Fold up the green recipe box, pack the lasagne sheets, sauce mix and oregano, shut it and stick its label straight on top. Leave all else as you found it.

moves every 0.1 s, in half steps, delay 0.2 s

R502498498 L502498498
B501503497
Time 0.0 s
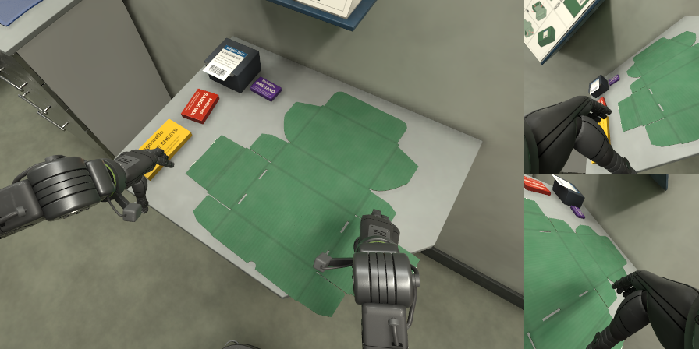C562 R531658290500600500533500594081t513490603i518589604m503590605r489590602l476588586e525639197 L435637314500600500467500406080t513510603i518411604m503410605r489410602l476412586e359593258

B503513489
R500500498 B506525477
B509538466
B512547457
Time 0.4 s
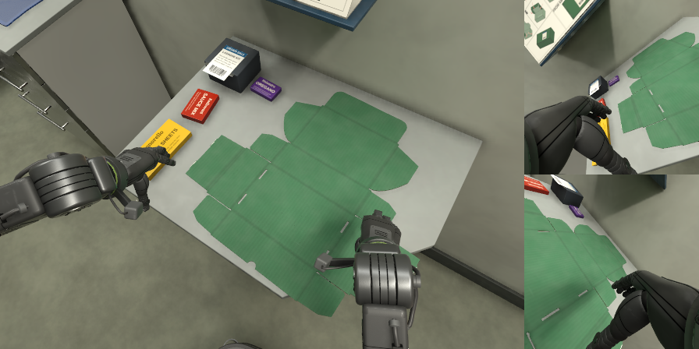C562 R531657289500600500536500593081t513490603i518589604m503590605r489590602l476588586e521639198 L436636317500600500464500407080t513510603i518411604m503410605r489410602l476412586e357593264

B514554451
B516558448
B516558448
B515555450
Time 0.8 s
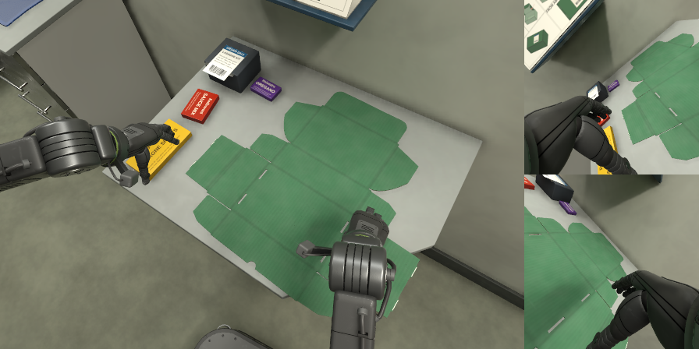C562 R525657293500600500548500588081t513490603i518589604m503590605r489590602l476588586e505639202 L435637332500600500452500412080t513510603i518411604m503410605r489410602l476412586e351593290

B513548456
B510540464
B507529474
B504516485
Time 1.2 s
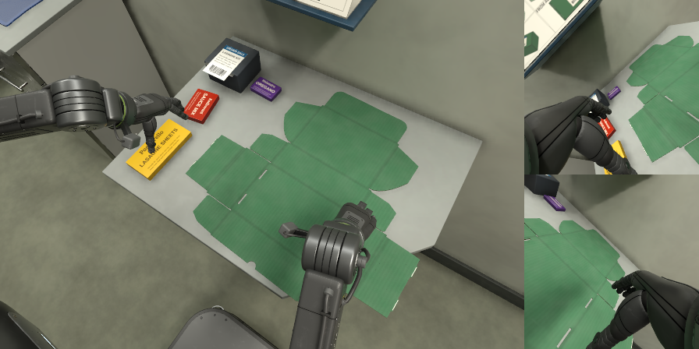C562 R521658297500600500559500581081t513490603i518589604m503590605r489590602l476588586e490639209 L437637348500600499441500419080t513510603i518411604m503410605r489410602l476412586e348593315

hold
hold
hold
hold
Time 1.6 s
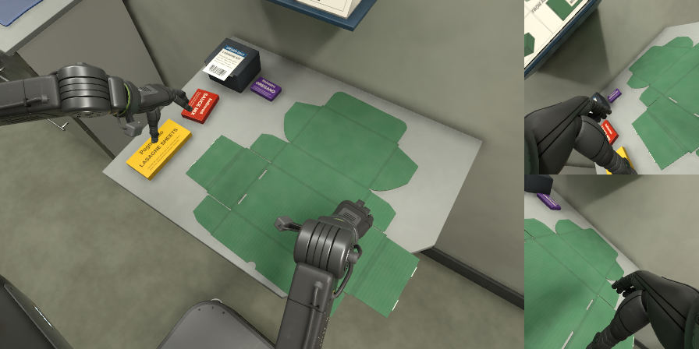C562 R521658297500600500561500579081t513490603i518589604m503590605r489590602l476588586e487639210 L438637350500600500439500421080t513510603i518411604m503410605r489410602l476412586e348593320

hold
hold
Li499500500m500506500r500501500
Li498500500m500528495r500517501l501507503
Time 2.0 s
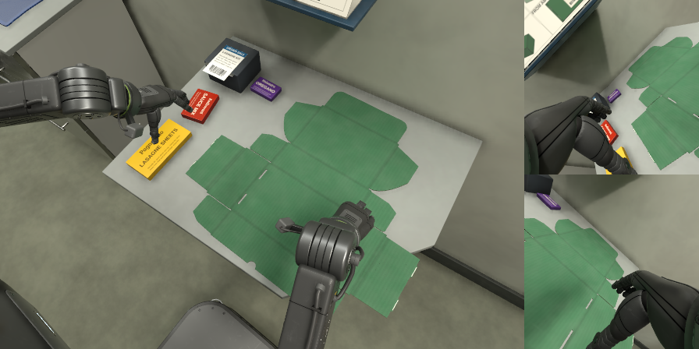C562 R521658297500600500561500579081t513490603i518589604m503590605r489590602l476588586e487639210 L438637350500600500439500421080t513510603i518411604m503410605r489410602l476412586e348593320

Li496500500m501547477r501544490l503531505
L501498496i496500500m502544463r502553464l506551489
Lm503525466r502538456l505546465
Lr501514467l505524460
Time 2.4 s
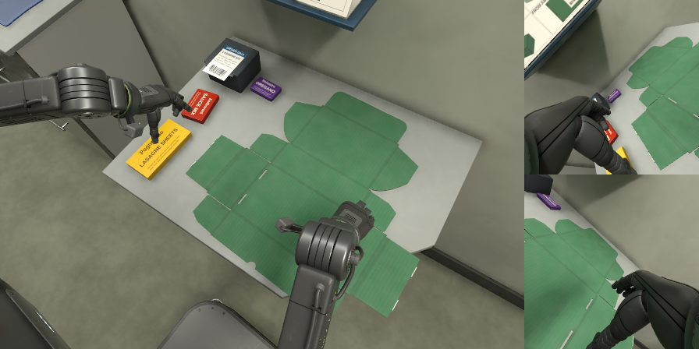C562 R521658297500600500561500579081t513490603i518589604m503590605r489590602l476588586e487639210 L438637350500600500439500421064t513510603i514411604m504456585r490453592l477444590e348593320

Lm500502493l501504475
Lm500500495r500500497l500499491
R502498498500498500500t500502501i500498501m500497500r500497500l500498501 L504500491500502500500t500498501i500503501r500499496
R498496502500484500500t500508501i500492501m500492500r500492500l500494503e537494490 L522508460502508500500t500492501i500508499
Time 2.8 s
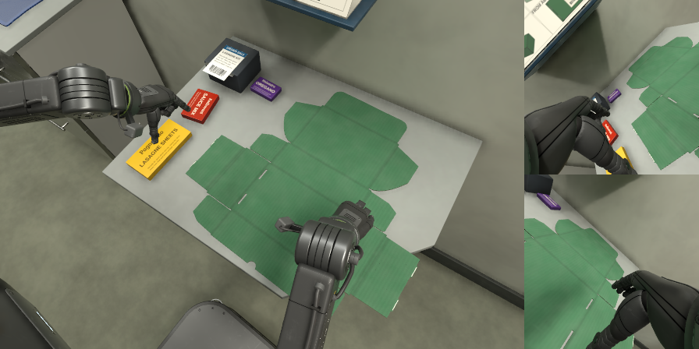C562 R521658297500600500561500579081t513490603i518589604m503590605r489590602l476588586e487639210 L438637350500600500439500421060t513511603i513412604m505464565r491467559l482467552e348593320

R496494509500468500500t500511501i500488501m500488500r500488500l500492504e574486482 L541518425502516498500t500490498i500512493l500500499
R496494511500456500500t500512500i500488500m500488500r500488500e593480477 L558528399503522497500t500488494i500512489
R496494511500452500500t500511500i500490500m500488500r500489500l501494503e583478486 L563530388503526495500i500510488
R496492511500450502500t500511500i500496500m500497500r500494500l501494502 L565532385503526497500i500503494
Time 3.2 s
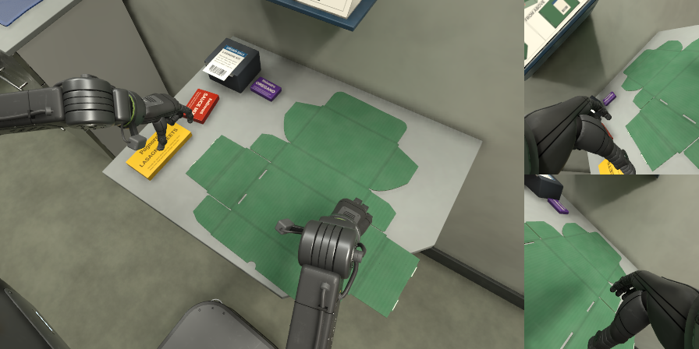C562 R520657298501600499550500587065t513500605i518577605m503578605r490578602l476581589e495637208 L443640341501600501434501425044t512501602i513426599m505463562r491466556l482467550e351598319

R493490514500450502500t500503500m500499500r500499500l500493502 L563530386501526496500i500502496
R493490516500450502500t500505500i500498500m500498500r500498500e566472500 L561532386502526498500t499505490
R493490516502450500500t501517498i500491499m500493499l500498500e582462498 L563530386501526496500t499500488i500501499
R495492513500452500500t500499500i500499500m500498500r500498500e586456500 L563530386503526495500
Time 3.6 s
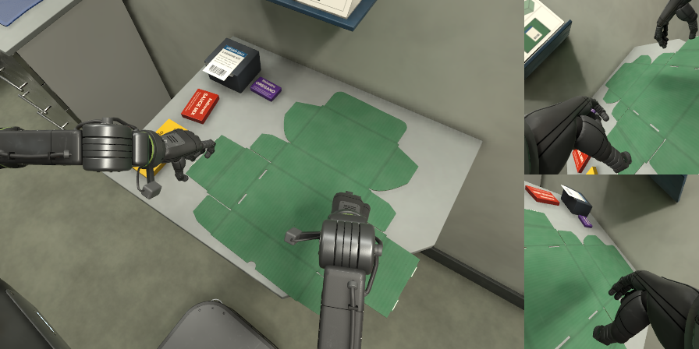C562 R519656301500600499523500597052t513509604i518572606m503573605r490573602l477573592e506634208 L454645322503600502423503436035t513494600i513431592m505463562r491466555l482467550e360610316

R497492513500452502500i500501500m500499500e569460507 L563530386503528495500t500496494
R495492513500452502500m500502500 L561532386501528496500t500499501i500503500
R493492516500450502500t500496500e547466518 L558530391502526498500t500495501i501506499m500500498r500500498l500500499
R493490516500450500500e550462522 L540520422502518498500t500499499i500500499m500500501r501500500l501500500
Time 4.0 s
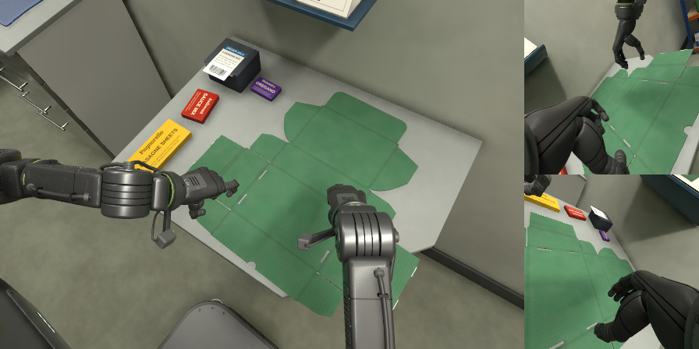C562 R519655304500600499495501600049t513509605i518570605m503570605r490571602l477572592e518627208 L465650304505600503414506449031t513491592i513432592m505463562r491466555l482467550e370621310

R493490516500450500500e544462525 L522510458t500499497i500498500m500500501r500500501l500500501
R493490514500452500500 Lr500500501l500500501
R491492514500452502500e530466532
R491492516500452502500e530462534
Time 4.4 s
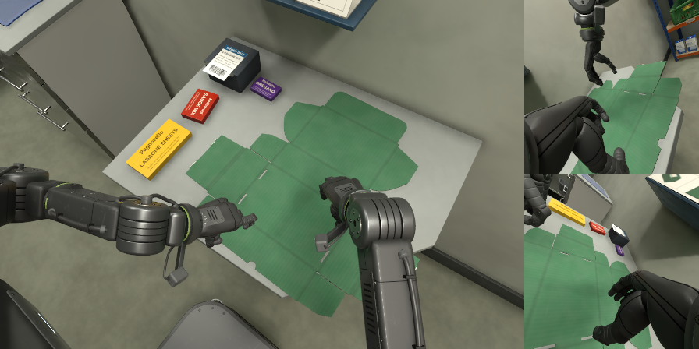C562 R518653306501600500467501594050t513508604i518571605m503571605r490571602l477573592e525621212 L470653294506600503411507456029t513490591i513432591m505463563r492466556l482467550e376626306

R493492516500450502500e533456538
R495490515500450500500e529456541
R493490516500450500500e526456543
R493490516500452500500e524452546
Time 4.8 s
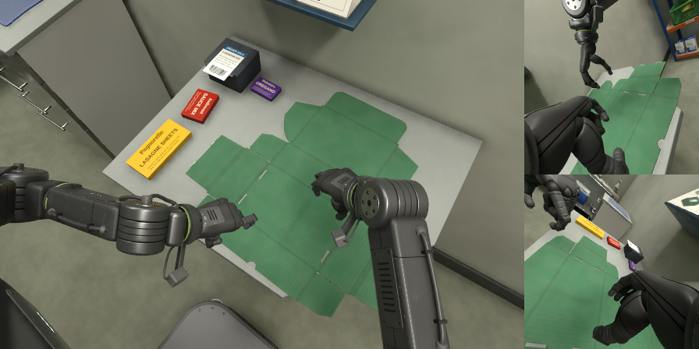C562 R517652309500600499441501581050t513508604i518571605m503571605r490571602l477573592e530615218 L470653294506600503411507456030t513490591i513432591m505463563r492466556l482467550e376626306

R493492514500454500500e522452546
R496492509500468500500e516464533
Re508480519
hold
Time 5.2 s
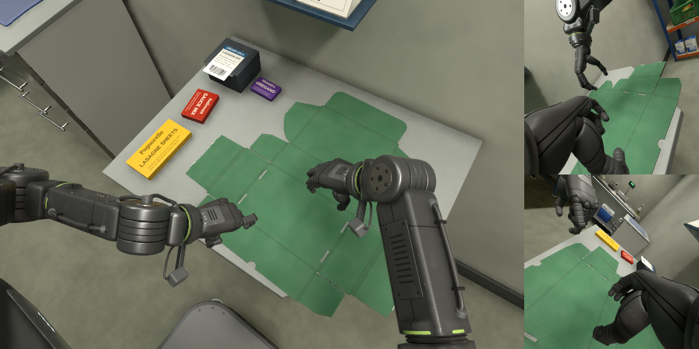C562 R516651312501600499422501563050t513508604i518571605m503571605r490571602l477573592e534607226 L470653294506600503411507456030t513490591i513432591m505463563r492466556l482467550e376626306

hold
hold
hold
hold
L497498497
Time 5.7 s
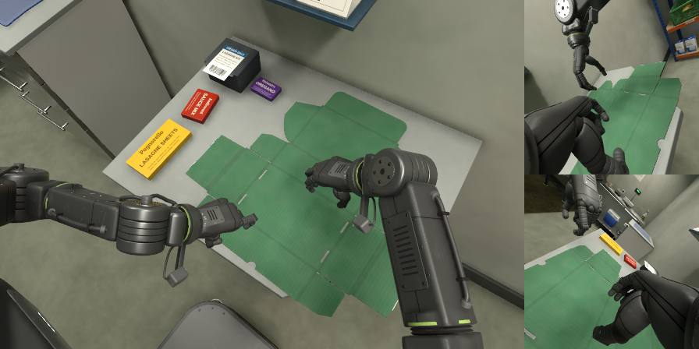C562 R516651312500600499421501561050t513508604i518571605m503571605r490571602l477573592e534607226 L470653294506600503411507456030t513490591i513432591m505463563r492466556l482467550e376626307

hold
R497498497
hold
L500500498
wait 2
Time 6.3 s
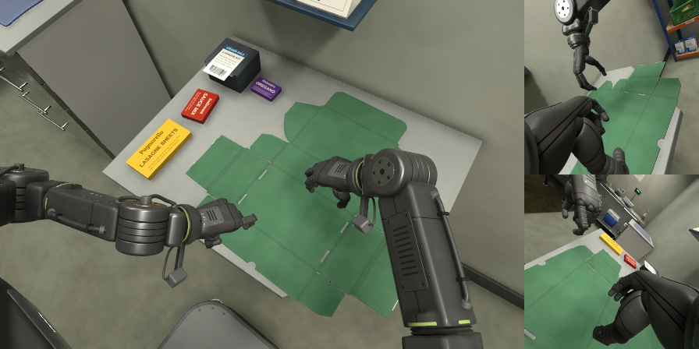C562 R516651312500600500421501561050t513508604i518571605m503571605r490571602l477573592e534607226 L470653294506600503411507456030t513490591i513432591m505463563r492466556l482467550e376626306

R500504498 L498502498
R500514498e498514502 L498512498e501510504
R500530498e498530502 L498530498e501528504
R498546498e498548502 L500548500e500544502
R498560498e497556503 L500562500e498554498
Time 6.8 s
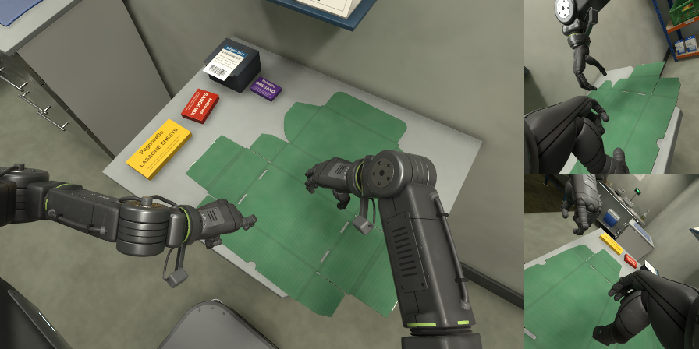C562 R516653312500600500421501561050t513508604i518571605m503571605r490571602l477573592e534608226 L470655294506600503411507456030t513490591i513432591m505463563r492466556l482467550e376627307

R498562498e497558503 L500564500e498554498
R500558498e498556502 L500558498e500554500
R500554498e498554502 L498556498e500554500
R500552498e500554502 L498552498e500554500
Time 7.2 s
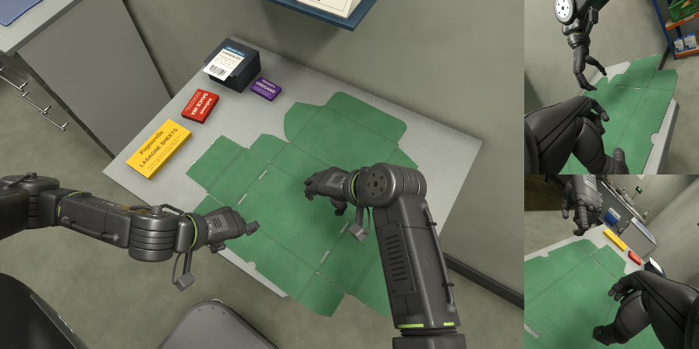C562 R516663312500600499421501561050t513508604i518571605m503571605r490571602l477573592e534618226 L470666294506600503411507456030t513490591i513432591m505463563r492466556l482467550e375636306

R500552498e500554502 L498552498e500554500
R498552498e500554502 L500552498e502554502
R498552498e500554502 L500552498e502554502
R498546498e500552502 L500548498e503554503
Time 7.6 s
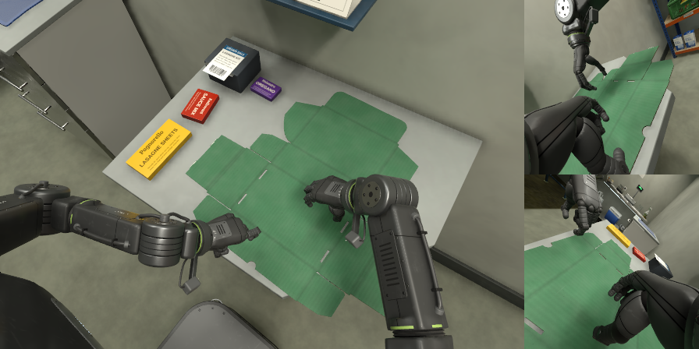C562 R516672312500600499421501561050t513508604i518571605m503571605r490571602l477573592e534627226 L470674294506600503411507456030t513490591i513432591m505463563r492466556l482467550e375646306

R500534498e502544502 L498534498e505548505
hold
hold
L500500498
